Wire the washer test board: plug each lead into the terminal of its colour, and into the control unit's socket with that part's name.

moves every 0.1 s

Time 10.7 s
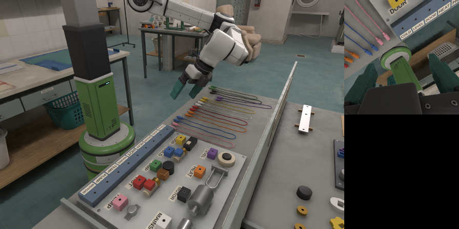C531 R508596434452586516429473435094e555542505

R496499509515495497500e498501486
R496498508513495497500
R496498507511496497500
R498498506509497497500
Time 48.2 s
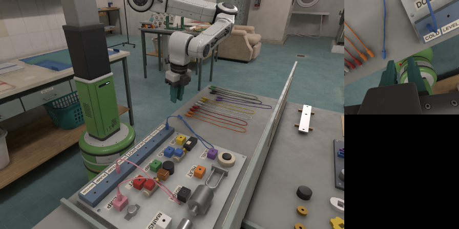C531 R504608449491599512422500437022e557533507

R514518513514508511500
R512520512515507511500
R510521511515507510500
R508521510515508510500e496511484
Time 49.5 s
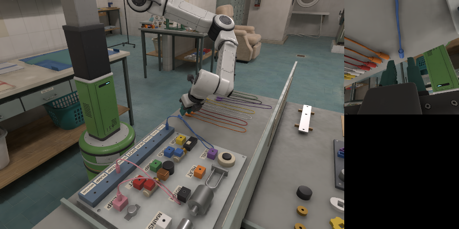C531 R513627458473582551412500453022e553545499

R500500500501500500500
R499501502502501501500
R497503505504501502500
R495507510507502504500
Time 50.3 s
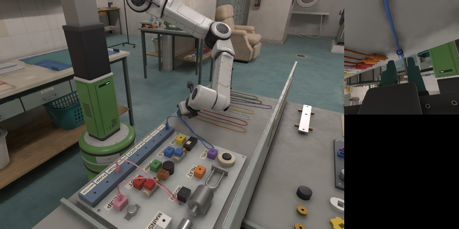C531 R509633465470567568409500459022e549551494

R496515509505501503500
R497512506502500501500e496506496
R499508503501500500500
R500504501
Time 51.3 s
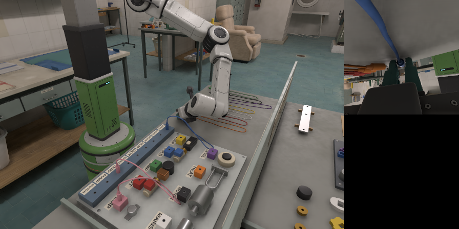C531 R508637467469564570409500459013e547555492

hold
hold
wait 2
R500496500
R499490499499500499500
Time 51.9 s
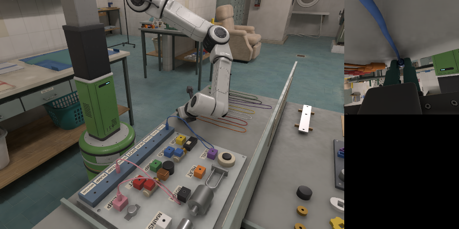C531 R508636467469564570409500459012e547555492

R499480495496500498500
R498473491492499496500
R498468488488498495500
R497468486485497493500e514473515
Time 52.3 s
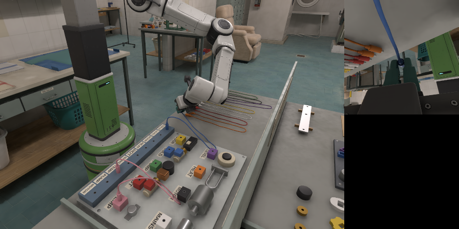C531 R508625463472575561409500458012e551548496

R497469484483497492500
R497469482483497492500
R496470479483496492500
R496472477483496491500
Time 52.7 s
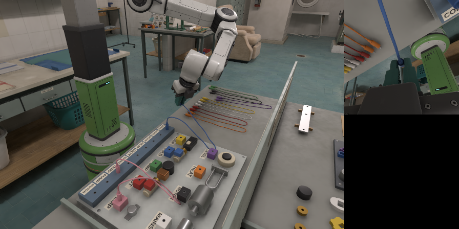C531 R506613455480590539412500453012e556537501

R495476473482497491500
R494479469482497490500e503483494
R492485466483497490500e501486486
R492489463483497490500e499491482
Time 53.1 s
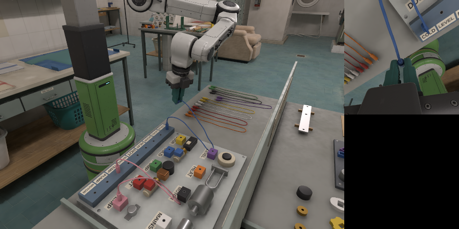C531 R503605442493599514414501449012e557531499

R492494462483497490500e497496479
R492497461483497490500e495497475
R492499461483497490500
R492499461483497489500
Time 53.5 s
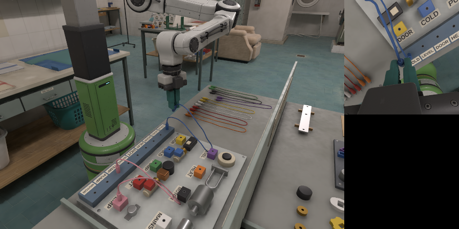C531 R500604425507599490416500445012e555529489

R492500462483497489500
R492502462483497489500
R493507464483497488500e486508469
R493512466484497488500e484511469
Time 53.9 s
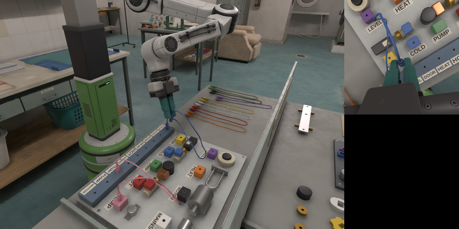C531 R497606410524591467419500442012e550532477

R494518471484497488500e482516472
R496524476485497489500
R498526483488498491500
R499525489492498493500
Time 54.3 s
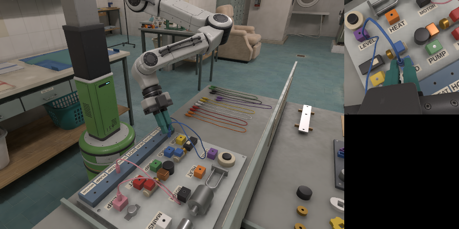C531 R495615400537579452421500439012e543540467

R500520494496499496500
R499513497e495507496
R500506499e498501498
R500502500500500500500e499500499
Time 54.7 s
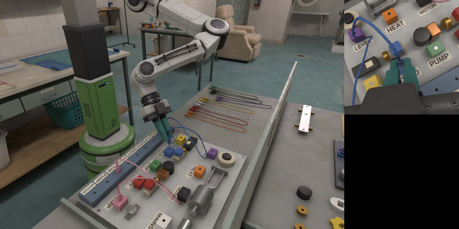C531 R495620399539577450421500438012e540544465

R500500501
hold
hold
R500506500
R500512501499499500500
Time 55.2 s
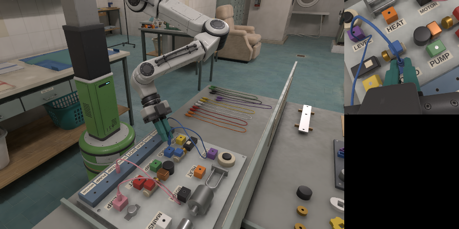C531 R495622399540577450422500438012e540545466

R500513501
R500510501
R500509500
R499508501
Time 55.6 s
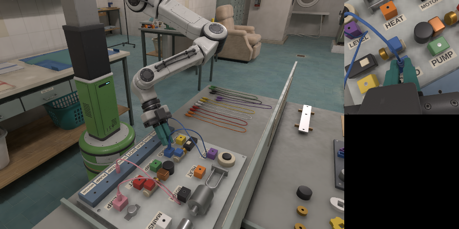C531 R495626399540577450422500437011e539548466

R500508501e498502498
R500509501
R500509501
R500508502501500500500
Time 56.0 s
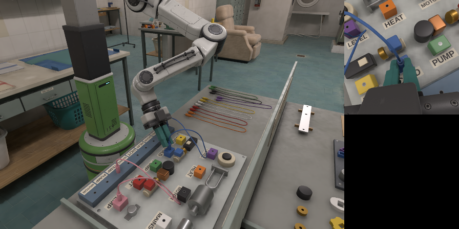C531 R495627399540576449422499438012e539549466

hold
hold
R499503502
R499498502
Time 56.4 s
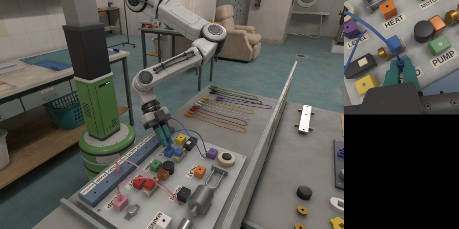C531 R495627399541576449422500438012e539549466

hold
R500497502
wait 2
R500500500500500500500
hold
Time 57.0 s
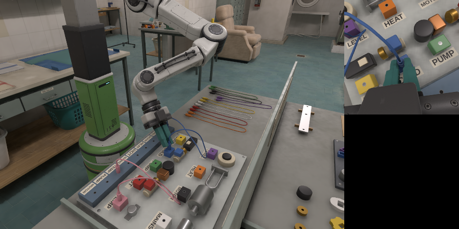C531 R495627399539577449422499438011e539549466

hold
hold
R500500501500500500511
hold
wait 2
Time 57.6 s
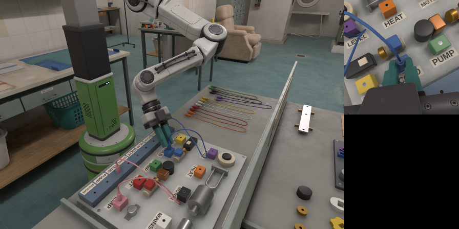C531 R495628399539577449422499438020e539549467

R500499500
hold
hold
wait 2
R498495503
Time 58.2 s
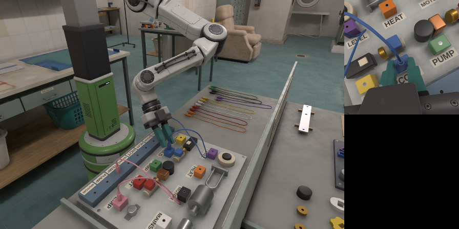C531 R495627399539577449422499438022e539549467

R497489506501500500500
R495479510503499501500
R495472512505498503500e508485501
R498467515508497507500e511480505
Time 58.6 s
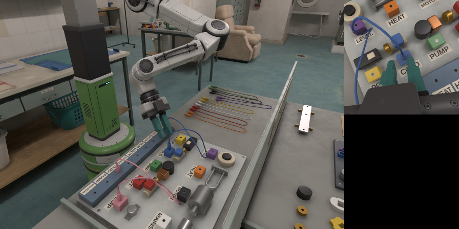C531 R493618404538580454423500437022e541546467

R502466517511496510500e514479511
R507468521513495511500e517480518
R512474525514495512500e518483525
R516482529514495513500e519487533
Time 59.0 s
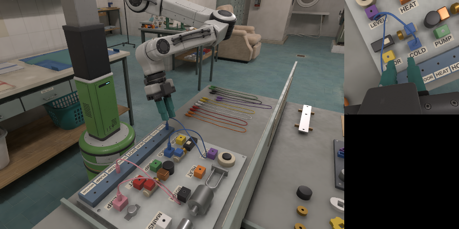C531 R497606413526592472427500431022e548537474

R519489533513495513500e518493540
R521495536513495513500e516496544
R521498537513495513500e513498544
R521501536513495514500e510500544
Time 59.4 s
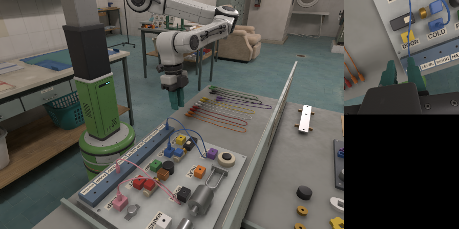C531 R505604428509599491432500427022e555535492

R521504536512495514500e507503545
R521508536512495514500e504506543
R520511535512496514500e501508539
R519515533512496514500e498512534
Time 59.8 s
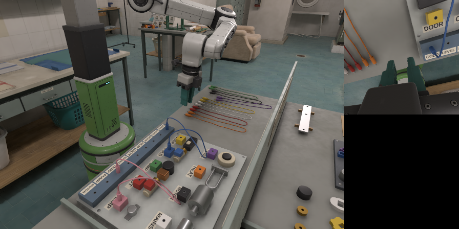C531 R514607443489599509437499422022e557537509

R518518532512495514500e496514530
R516522531511495514500e495514525
R515523529511495515500
R515524528511495515500
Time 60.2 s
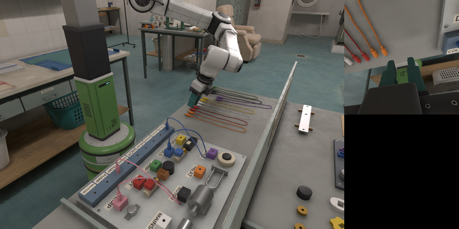C531 R521616455467592522443499418022e555543521

R515524526510496514500
R514522524508497511500
R512519520506497508500
R508514514503498505500
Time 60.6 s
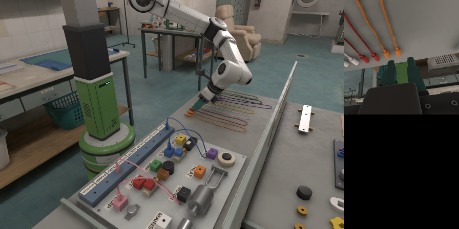C531 R527625465452583530447500415022e552550525

R505509508
R502503504
R501500501
hold
hold
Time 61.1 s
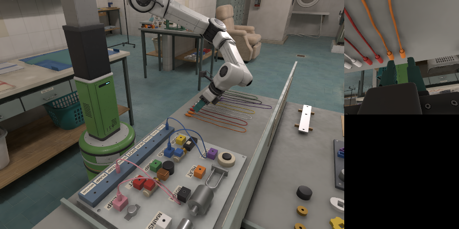C531 R527627466451582530447500415022e551551526

hold
R497502501501500502500
R494504503503500504500
R490507505505500507500
R488509507507500510500e496511490
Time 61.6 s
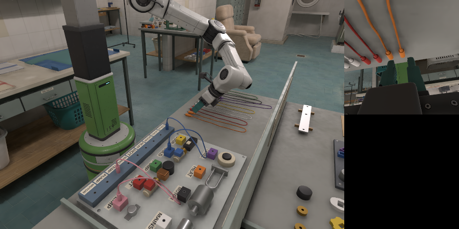C531 R525628467447578533447500415022e550553525

R486511508507501511500e495513488
R486513507507501511500e494514488
R489515506505500508500
R492516505503500505500
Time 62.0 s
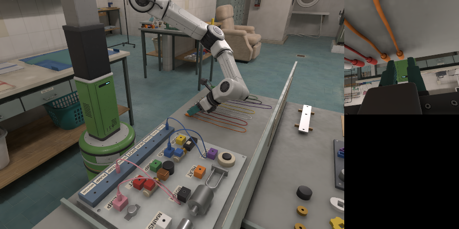C531 R520634470437566540447500415022e548559520

R495512503
R497508502501500501500
hold
hold
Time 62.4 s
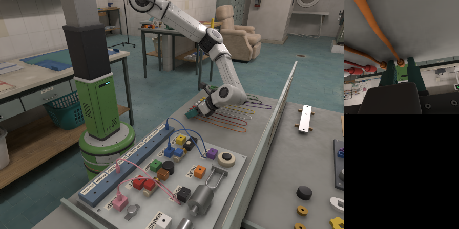C531 R519637471435564541447500415023e546561519

hold
R499501500500500499478
hold
hold
R500501501
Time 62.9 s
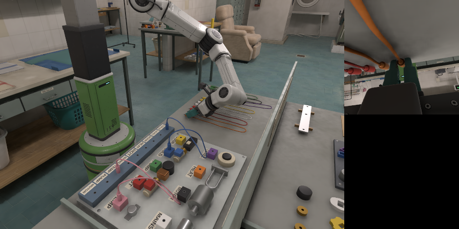C531 R518637471435564541447500415013e546562519

hold
hold
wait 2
R499496500
R498491499500501499500
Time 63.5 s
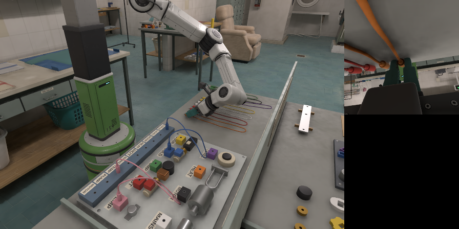C531 R518636471435564541447500415012e546561520

R496481494498501497500
R494474490496501494500
R492470486493502491500e510479505
R490469484492504488500
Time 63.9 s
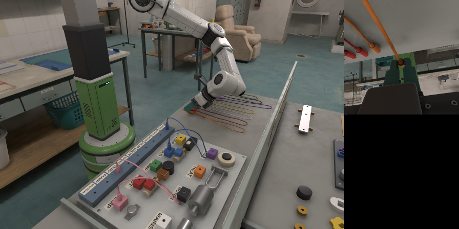C531 R516626466444573538444500417012e549556522

R488469482490504486500
R488469480489504485500
R488470479489504486500
R487472477489504486500
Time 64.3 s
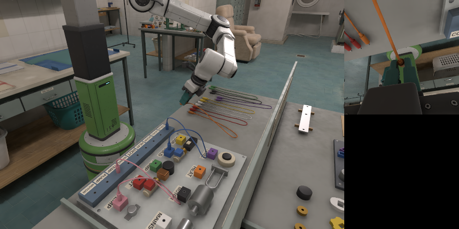C531 R511613458463588528439500421012e553547520

R485475475489504486500
R483479473489504486500
R481484471488504486500e505484468
R479488469488504486500
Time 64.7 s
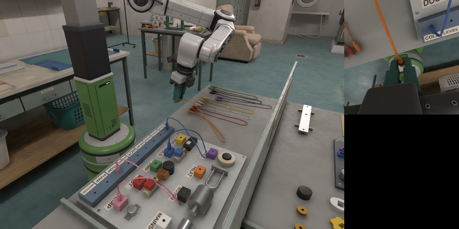C531 R503605446484598514435500424012e556540510

R479492467488504487500
R478496466487504487500
R478499466487504487500
R477499466487505487500
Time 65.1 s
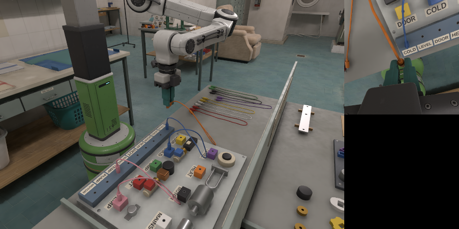C531 R494604432503600497430500428012e554538492

R477499465487505487500e485496450
R477499466487504487500e481495449
R477500466486504487500e478497451
R478502466486504487500e475501454
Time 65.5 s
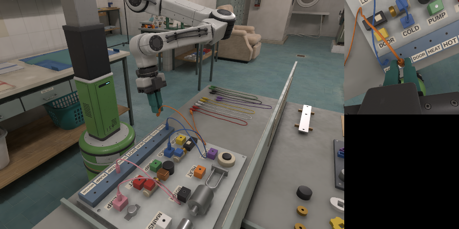C531 R485604418521595477426500433012e547536471

R479506468486504488500e472504458
R480512470486504488500e471507462
R482519474486504489500
R486524478487504489500
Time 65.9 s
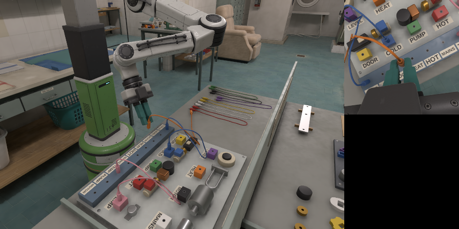C531 R477610406534584458422500437012e535539455

R490527484490503491500
R493526490493502494500e483514489
R496520495496502497500
R499512498
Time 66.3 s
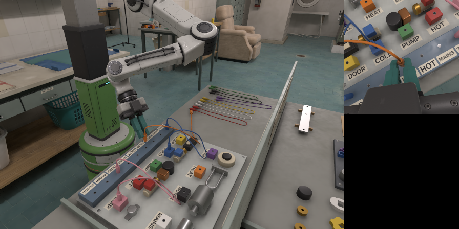C531 R474620402539577449420500439012e527545450

hold
R500501500
hold
hold
hold
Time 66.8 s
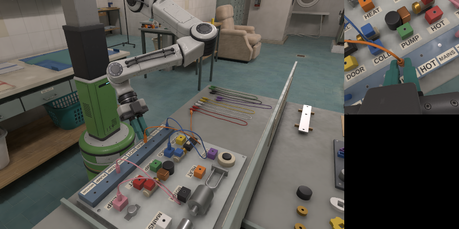C531 R474620401539577449420500440012e527546450

R500506500
R500512500
R500513501
R500510500
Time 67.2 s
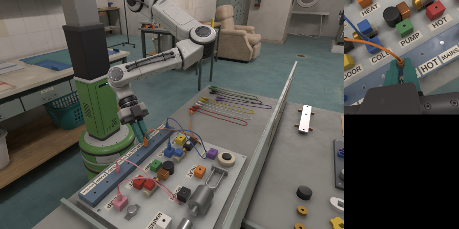C531 R474625401539577449420500440012e527548451

R500509501
R499508501e498503499
R499509501500500501500e498502499
R499510502
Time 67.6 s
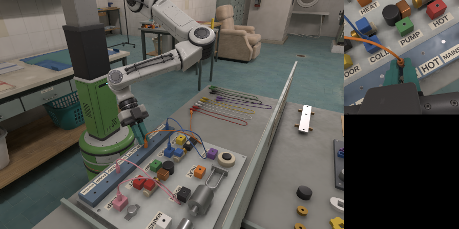C531 R474626401540576448421500439012e526549450

R499511502
R499512502502500501500
R499510502
hold
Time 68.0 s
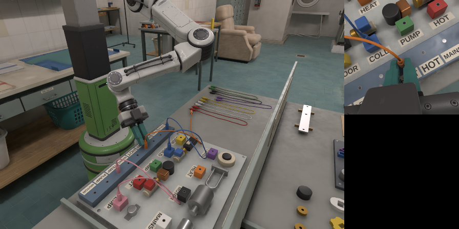C531 R474627402540575448421500439012e525550450

hold
R500503501
R500499501
R500498501
hold
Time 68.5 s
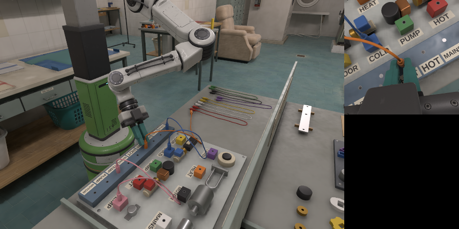C531 R474627402539577449420500439012e526550451

R499498501
hold
hold
R500500500
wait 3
R500500500500500500510
hold
hold
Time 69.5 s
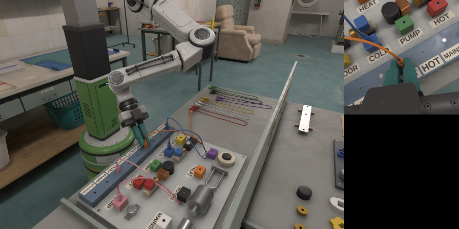C531 R474627402539577449421500439012e526550451

hold
hold
hold
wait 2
R498494503
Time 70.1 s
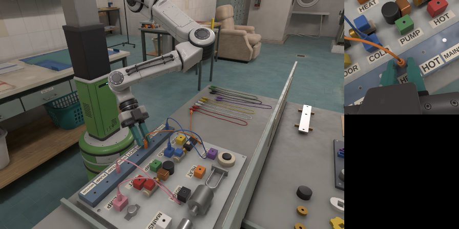C531 R474627402539577449421500439022e526550451

R497488506
R496480509502501502500
R496473512505503503500e511484502
R498468514508505505500e517476505
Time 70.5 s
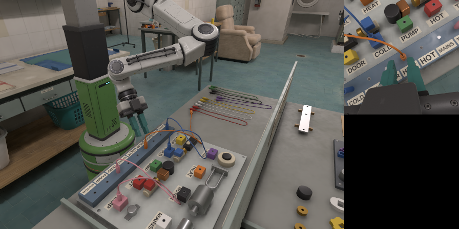C531 R472618406535580452419500442022e529547452

R502466515511507507500e523473512
R508468517513508509500e529471521
R514473521514508509500e531473528
R519481525515509508500e531474533
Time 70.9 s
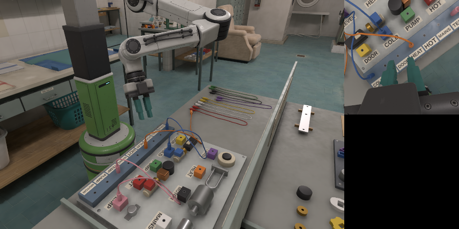C531 R476606414520591464413500451022e540535459

R523489529515509508500e530478539
R525494531515509508500e527481542
R526498533515509507500e523485542
R527500533516508506500e519487539
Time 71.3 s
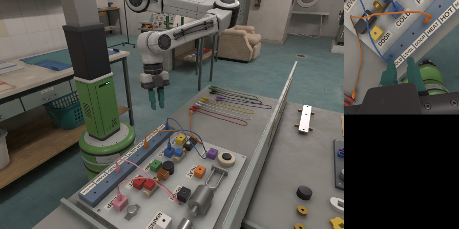C531 R487604427507598483407500463022e551527476

R527501533516508506500e515488536
R527502533516509506500e512488533
R527503533516509505500
R528505532517509504500
